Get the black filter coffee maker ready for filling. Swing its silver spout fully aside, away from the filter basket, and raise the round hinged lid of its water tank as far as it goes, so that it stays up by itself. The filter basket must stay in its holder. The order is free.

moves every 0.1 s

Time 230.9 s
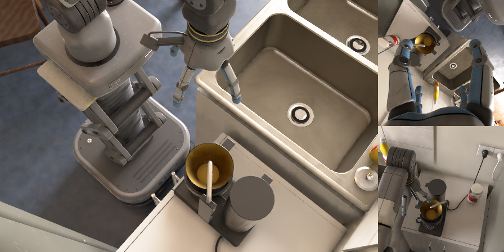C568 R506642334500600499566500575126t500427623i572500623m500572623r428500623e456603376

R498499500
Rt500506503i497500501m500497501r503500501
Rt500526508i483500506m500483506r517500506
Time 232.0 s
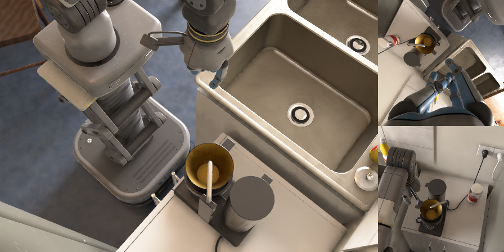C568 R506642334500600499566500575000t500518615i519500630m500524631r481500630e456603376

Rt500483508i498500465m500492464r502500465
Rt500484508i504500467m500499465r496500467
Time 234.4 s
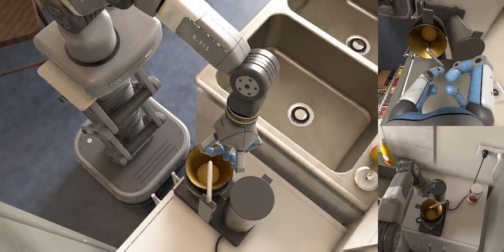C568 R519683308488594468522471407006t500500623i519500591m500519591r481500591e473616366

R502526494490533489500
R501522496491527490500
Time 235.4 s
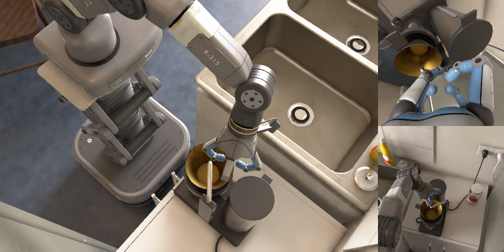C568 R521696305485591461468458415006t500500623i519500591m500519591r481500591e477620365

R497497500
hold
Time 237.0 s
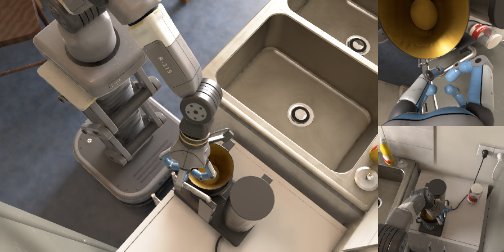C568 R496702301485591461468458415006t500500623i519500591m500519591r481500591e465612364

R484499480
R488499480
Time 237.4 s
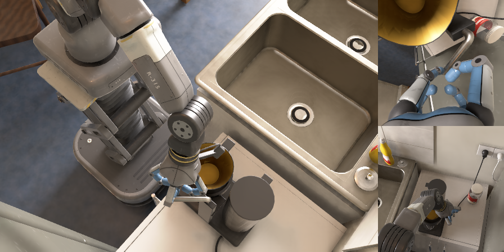C568 R492702293485591461468458415006t500500623i519500591m500519591r481500591e463613360

R497499490
R498499494
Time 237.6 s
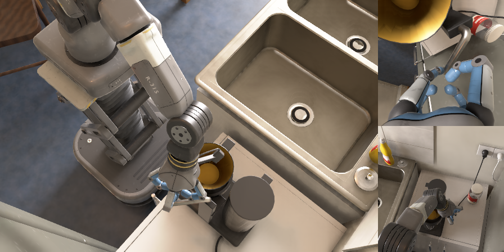C568 R491702291485591461468458415006t500500623i519500591m500519591r481500591e463614359

R499498497
hold
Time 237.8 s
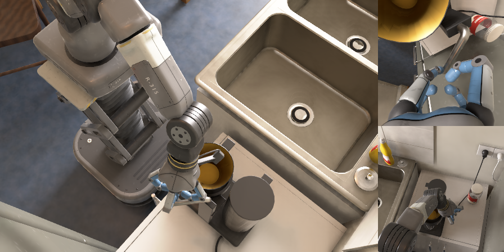C568 R491702290485591461468458415007t500499624i519500591m500519591r481500591e463614358

hold
Rt500502499
R500498500
R505492504499500500500
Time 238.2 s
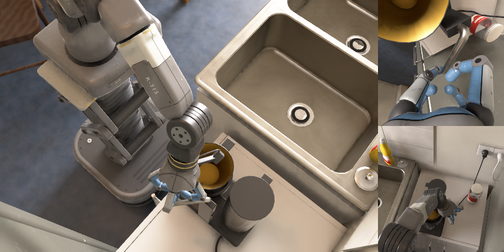C568 R491702290485591461468458415007t500499624i519500591m500519591r481500591e463614358

R513485509497499500500
R526484517495498500500
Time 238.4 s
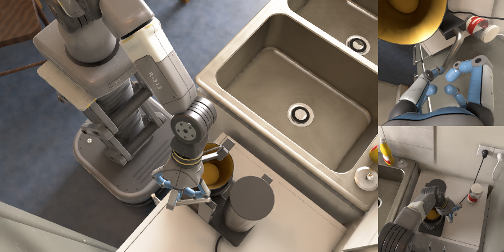C568 R494698292485590459469456416005t500500623i519500591m500519591r481500591e464613360

R538487523494497499500
R544491524493496499500
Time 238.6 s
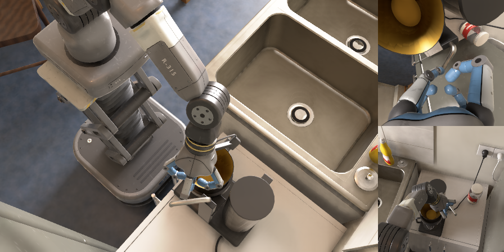C568 R502696296487588454470453417005t500500623i519500591m500519591r481500591e466613364

R545495523493495500500
R546498521493495500500
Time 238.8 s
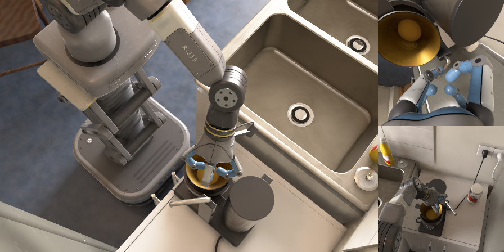C568 R513695301488585449473448419005t500501623i519500591m500519591r481500591e471614367

R546501519493496499500
R546505516493496499500
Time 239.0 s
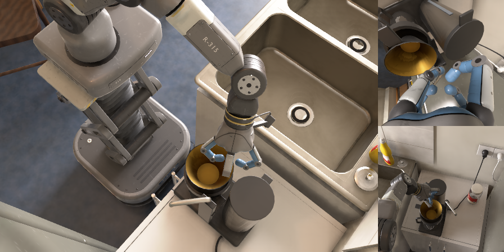C568 R523695305490583445476444421005t500501623i519500591m500519591r481500591e476617369

R547510513493496499500
R541516506494496499500t500499500
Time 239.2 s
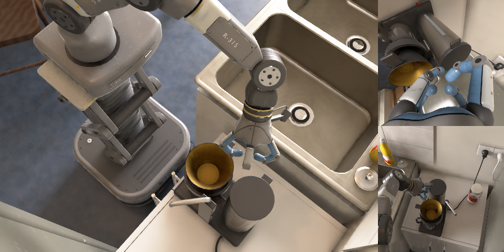C568 R531696308491580441477441423005t500501623i519500591m500519591r481500591e483623370

R532521499495496499500
R522520495497497499500
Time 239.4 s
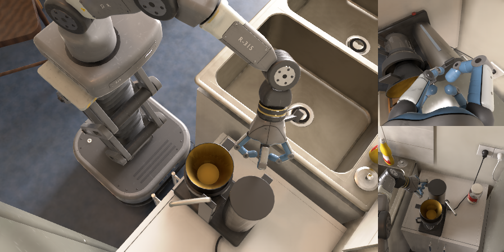C568 R541702308493577437480437425006t500500623i519500591m500519591r481500591e488629370

R513516494498499499500
R506510495
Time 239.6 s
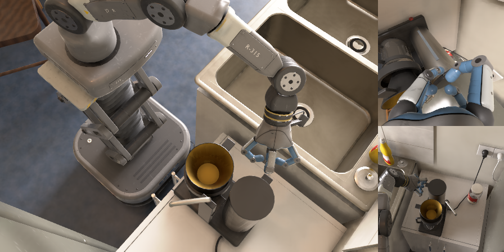C568 R545705307494576436480436426006t500500623i519500591m500519591r481500591e491634369

R503505497
R500501499500499500500
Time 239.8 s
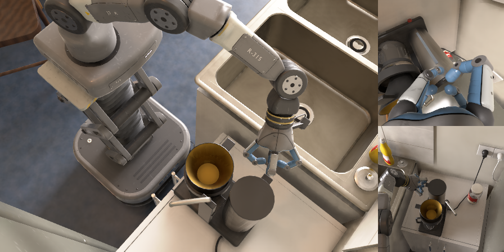C568 R546707306494576436480436426006t500500623i519500591m500519591r481500591e492636369

hold
hold
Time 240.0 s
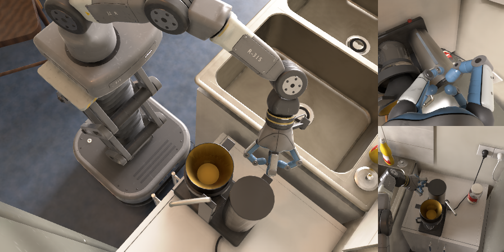C568 R546707306494576436481436426006t500500623i519500591m500519591r481500591e492636369

hold
R495501494
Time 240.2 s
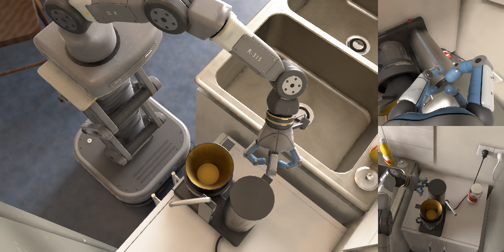C568 R546707306495576436481436426006t500500623i519500591m500519591r481500591e492636369

R492502489
R492500490
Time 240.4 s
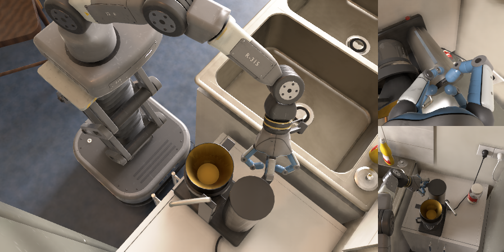C568 R544708304495576436481436426006t500500623i519500591m500519591r481500591e491636368

R494496494
R496490497
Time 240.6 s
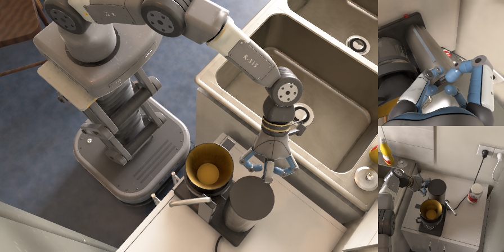C568 R544707302495576436481436426006t500500623i519500591m500519591r481500591e490636367

R497485499
R496478498
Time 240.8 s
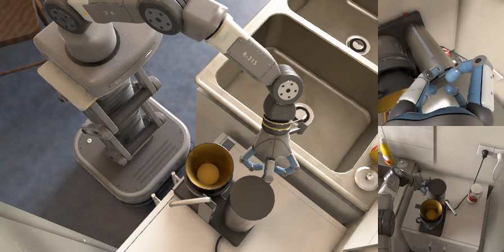C568 R543704302495576436481436426006t500499623i519500591m500519591r481500591e490634367

R494472495t500501500
R492469492
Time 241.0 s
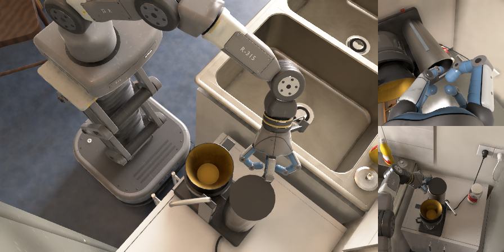C568 R542697301495576436481436426006t500499623i519500591m500519591r481500591e488631367

R489468489
R486469485
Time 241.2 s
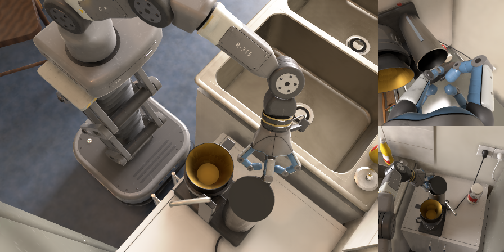C568 R540691298495576436481436426006t500500623i519500591m500519591r481500591e486628367

R483472482
R481477479
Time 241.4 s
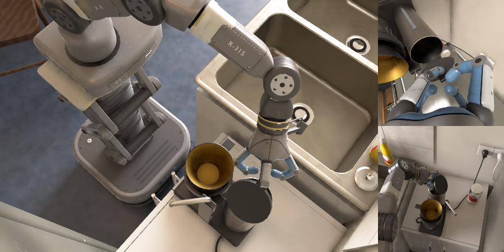C568 R536685294495576436481436426006t500500623i519500591m500519591r481500591e483626366

R480482478
R481487479
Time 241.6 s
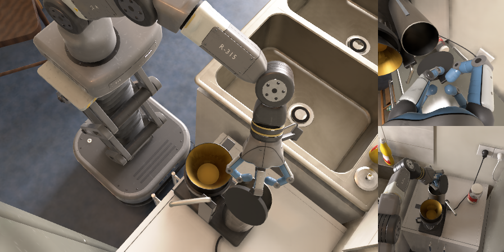C568 R532682290495576436481436426006t500500623i519500591m500519591r481500591e480624364

R482491480
R484493483
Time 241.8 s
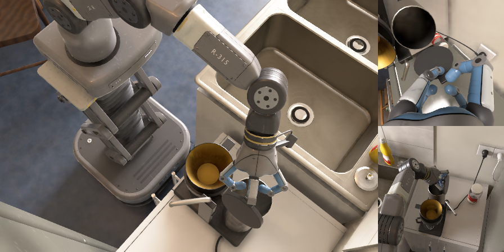C568 R529680285495576436481436426006t500500623i519500591m500519591r481500591e478623362

R487495487
R490497491
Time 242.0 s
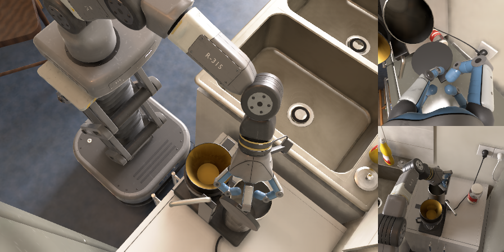C568 R526680283494576436481436426006t500500623i519500591m500519591r481500591e477622361

R494498494
R496499497
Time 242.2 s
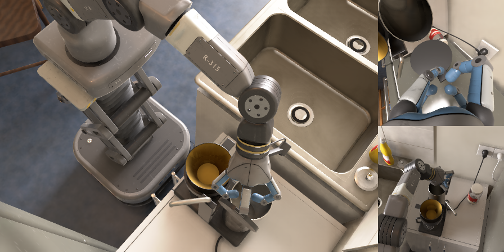C568 R526679282495576436481436426006t500500623i519500591m500519591r481500591e476622361

hold
hold
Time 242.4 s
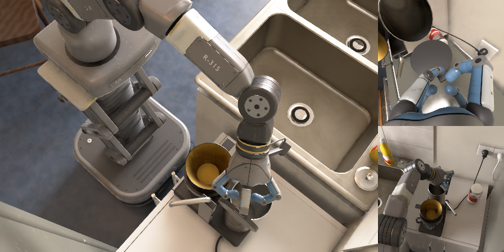C568 R526679282495576436481436426006t500500623i519500591m500519591r481500591e476622361

R502496507
R506492516
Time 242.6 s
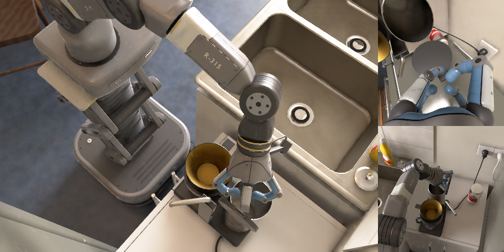C568 R526679283494576436481436426006t500500623i519500591m500519591r481500591e476622361

R504482527
R497473536
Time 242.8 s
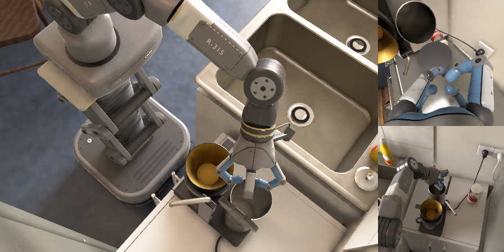C568 R527674290495576435481436426006t500500623i519500591m500519591r481500591e476619364

R488468538
R482468535
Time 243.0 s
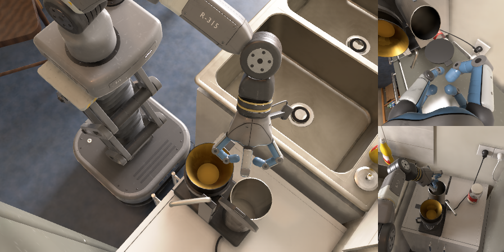C568 R525668299495576435481436426006t500500623i519500591m500519591r481500591e472613370

R481474527
R484483518
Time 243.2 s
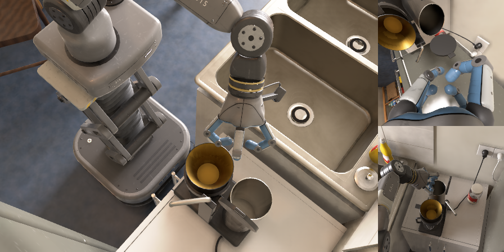C568 R521663304495576435481436426006t500500623i519500591m500519591r481500591e467608375

R491491509
hold
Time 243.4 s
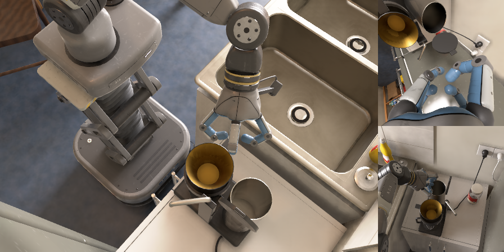C568 R520662305495576435481436426006t500500623i519500591m500519591r481500591e465607376

hold
hold
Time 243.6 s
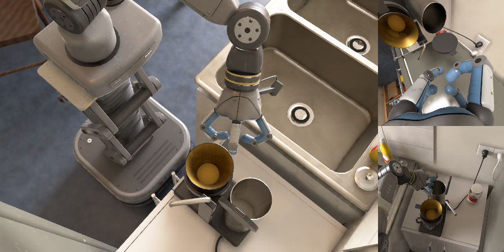C568 R520662305495576436481436426006t500500623i519500591m500519591r481500591e465607376

hold
hold
